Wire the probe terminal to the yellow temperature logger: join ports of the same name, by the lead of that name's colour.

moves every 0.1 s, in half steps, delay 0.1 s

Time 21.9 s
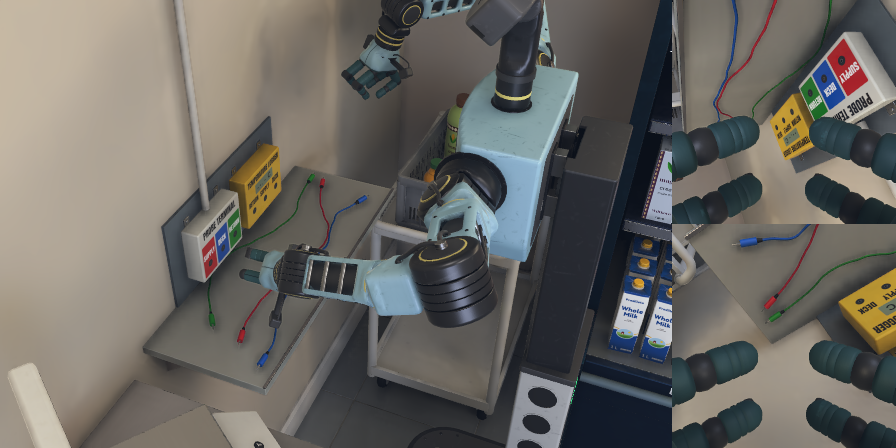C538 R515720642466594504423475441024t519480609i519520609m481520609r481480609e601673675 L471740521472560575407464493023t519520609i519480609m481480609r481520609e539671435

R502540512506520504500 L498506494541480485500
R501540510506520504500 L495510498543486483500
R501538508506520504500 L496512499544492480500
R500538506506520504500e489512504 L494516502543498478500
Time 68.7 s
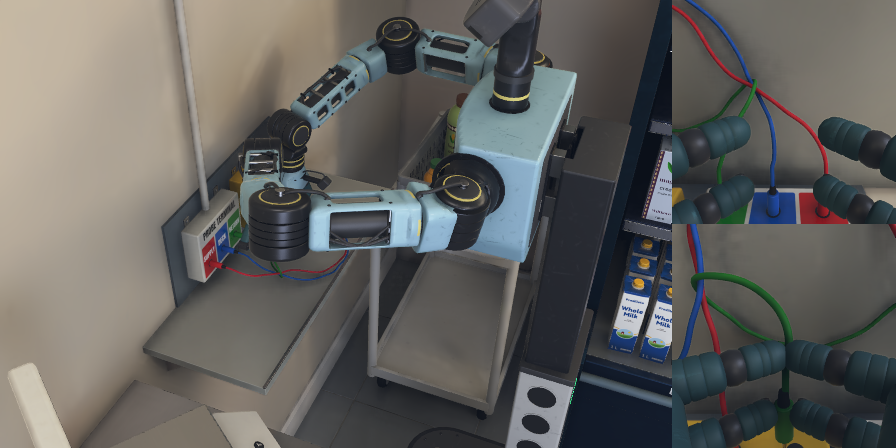C538 R472768597497600502460500408000t519494609i519507610m481511609r481489609e532691640 L466756553499600501460501408032t519524609i519476609m481476609r481524609e482683477

Re494506489 L488480371
L485482374
L483484381
L487486405
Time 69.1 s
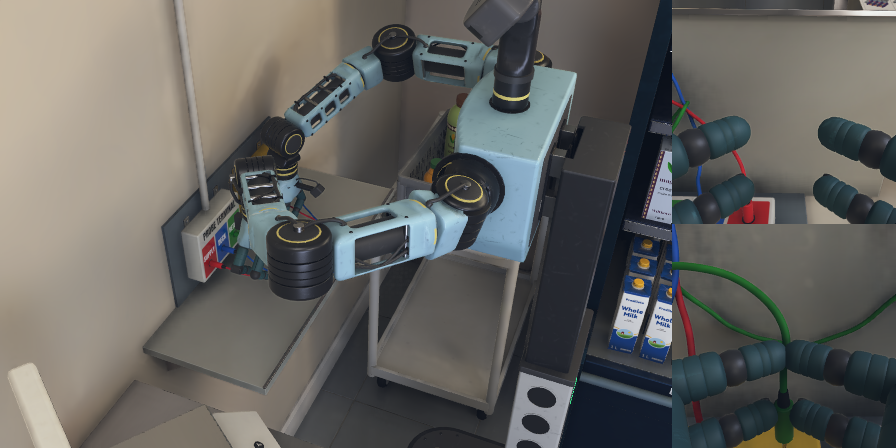C538 R470771597497600501460500408000t519494609i519507610m481511609r481489609e531691639 L464752532500600501460501408032t519524609i519476609m481476609r481524609e492685459

L491490433
L495494463
Le506494494
hold
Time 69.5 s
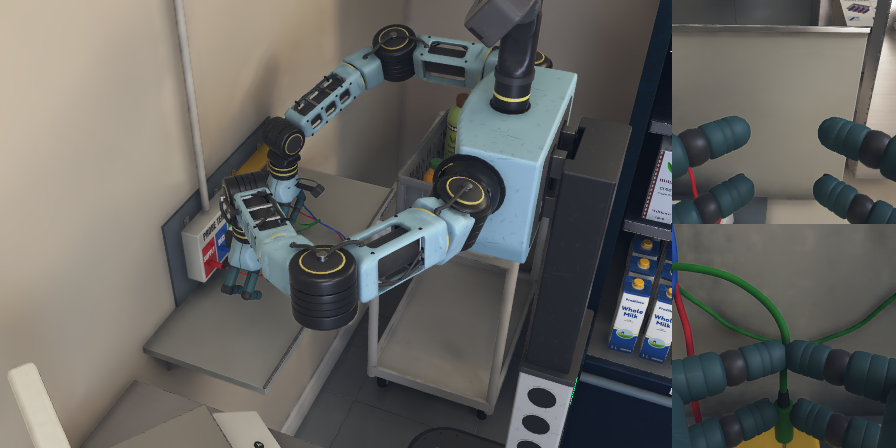C538 R470771597496600502460500408000t519494609i519507610m481511609r481489609e532691639 L462751521500600501460501408032t519524609i519476609m481476609r481524609e496686453

hold
hold
hold
R495500504
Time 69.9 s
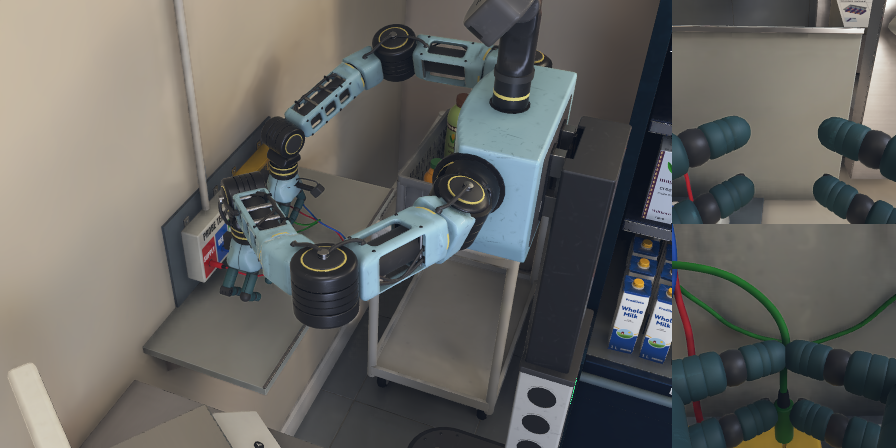C538 R470771597496600502460500408000t519494609i519507610m481511609r481489609e532691639 L461751521500600500460500408032t519524609i519476609m481476609r481524609e496685453

R486502509
R481502511500502500500
R481502511
R484502510
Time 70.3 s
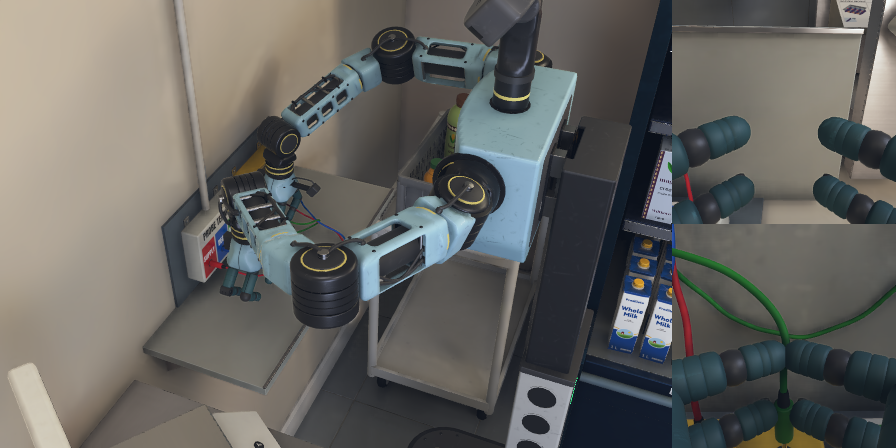C538 R467771599497600502460500408000t519494609i519507610m481511609r481489609e531692638 L461751521500600500460500408032t519524609i519476609m481476609r481524609e496685453

R486502507
R488500508
R487500507
R486498509
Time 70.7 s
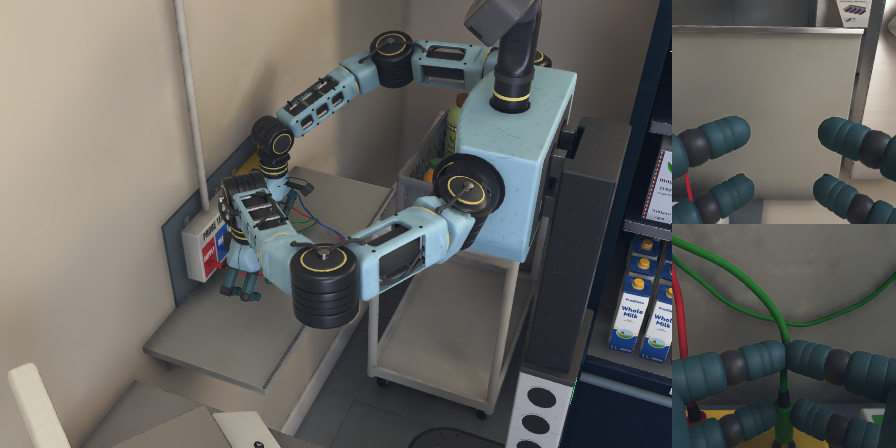C538 R465772600497600502460500408000t519494609i519507610m481511609r481489609e530694636 L462751521500600500460500408032t519524609i519476609m481476609r481524609e496685453

R484500510 L503500501
R484500510
R484500510
hold
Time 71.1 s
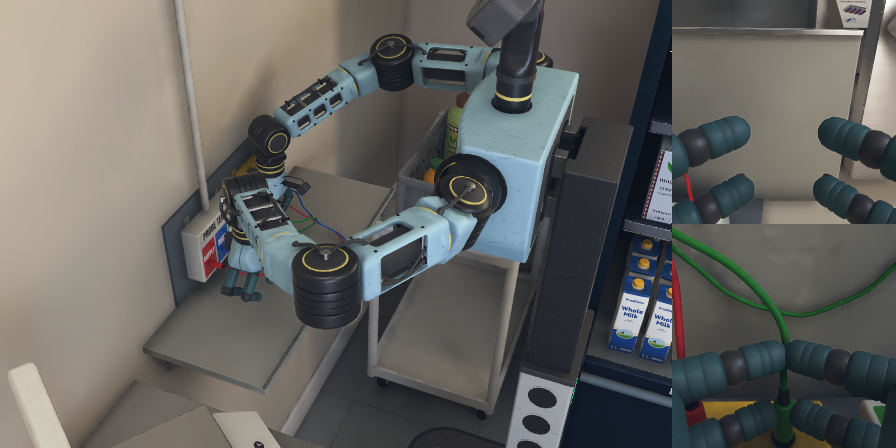C538 R463772601496600502460500409000t519494609i519507610m481511609r481489608e529695634 L462751521500600500460500408032t519524609i519476609m481476609r481524609e496685454

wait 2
R497500503
R501500502
R506500500
R508500499
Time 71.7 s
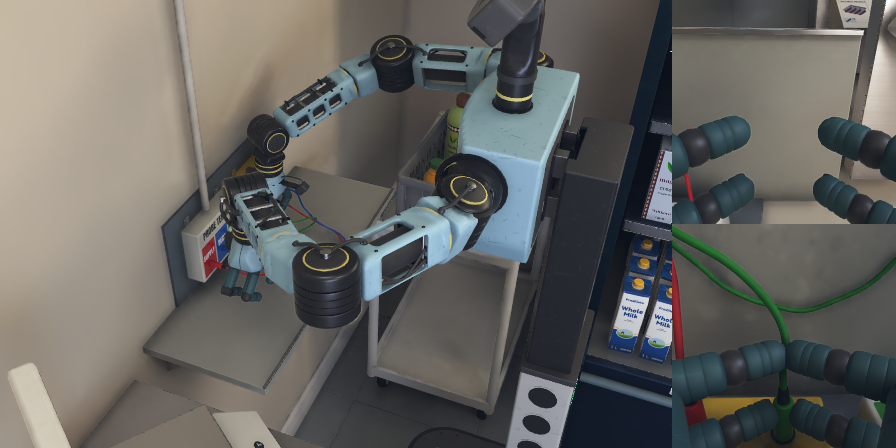C538 R462772601496600502460500409000t519494609i519507610m481510608r481489608e529695634 L462751521500600500460500408032t519524609i519476609m481476609r481524609e496685454

R508500499
hold
hold
hold
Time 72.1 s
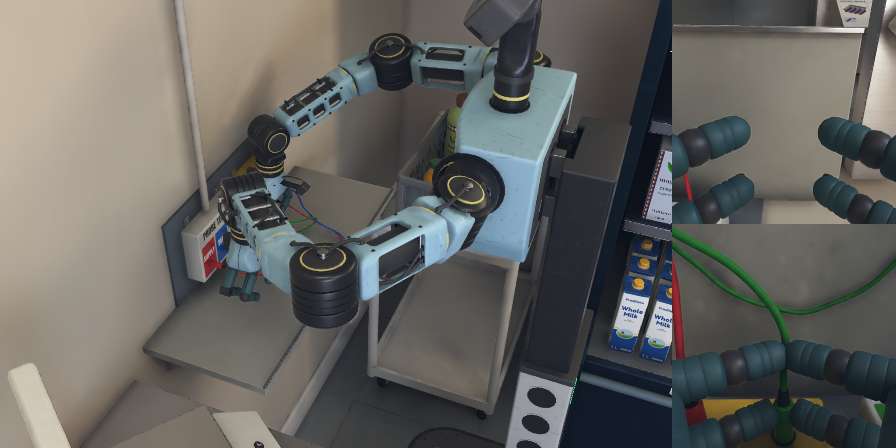C538 R463772601496600502460500409000t519494609i519507610m481510608r481489608e530694635 L461751521500600500461500408032t519524609i519476609m481476609r481524609e496685453

R504500501t500501498i500497497m500498499r500502499
R503500501t500493500i500505499m500504500r500496500
R501500502t500489500i500514500m500511501r500489501
R503498501t500486500i500516500m500513501r500488501
R506488500t500487500r500490501
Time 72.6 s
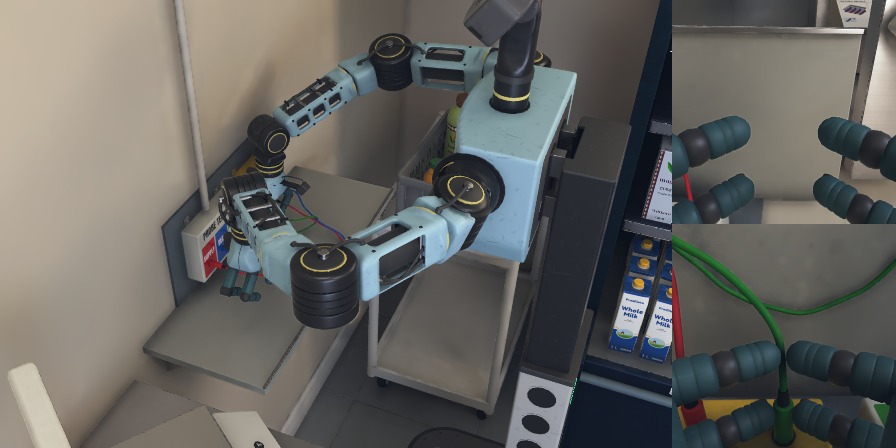C538 R463772601496600502460500408012t519486609i519514609m481516609r481483609e530694635 L462751521500600500461500408032t519524609i519476609m481476609r481524609e496685453

R515472499
R534454501e511464530
R557440505499500498500e523450547
R586440514499498496500
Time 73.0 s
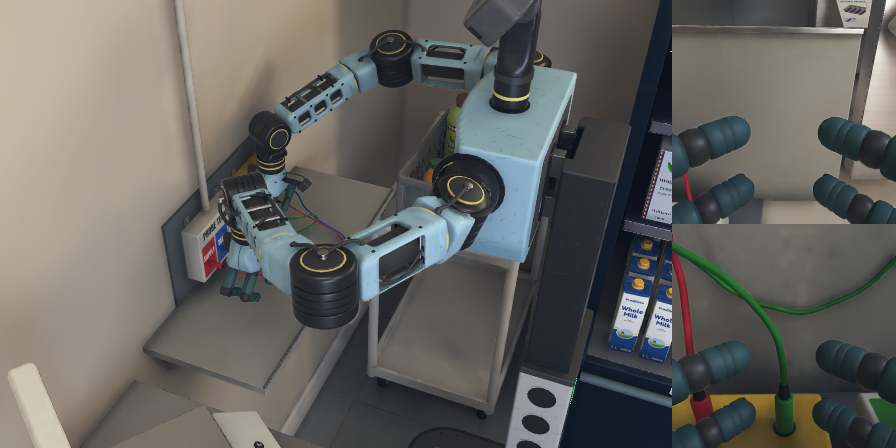C538 R465767600496600502460500409032t519476609i519523609m481524609r481476610e532689639 L461751521500600500460500408032t519524609i519476609m481476609r481524609e496685453

R605446526498498494500
R617454541498498494500
R617458554
R608466572498500494500e583470583
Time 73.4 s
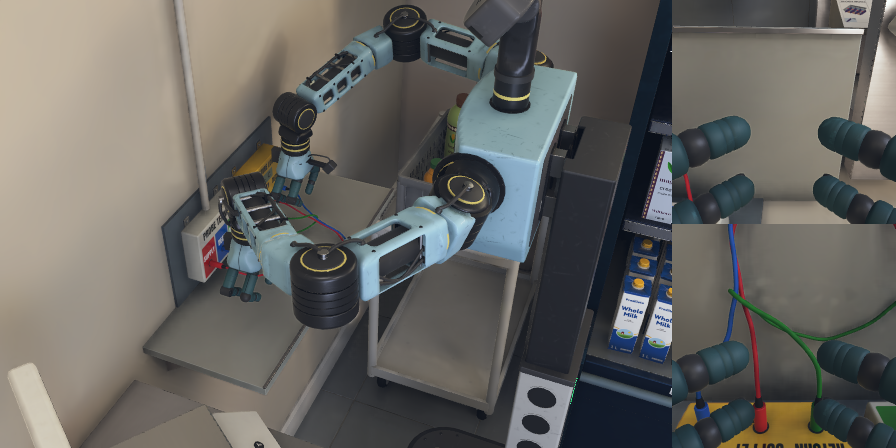C538 R482758605498600501461500408032t519476609i519524609m481524609r481476610e542682654 L462751521500600500460500408032t519524609i519476609m481476609r481524609e496685453

R599472586
R590476597
R585480601
R581482601
